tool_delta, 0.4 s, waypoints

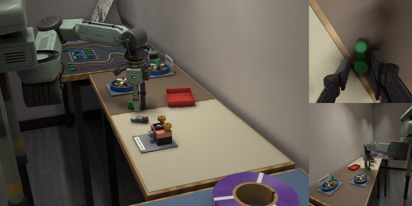R -81 571 1334, 0 100 0, 22 0 98, 31. Base. Camera 592, -2 39 92, 100 4 0

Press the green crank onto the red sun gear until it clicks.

R500500500500500500477 B500500500
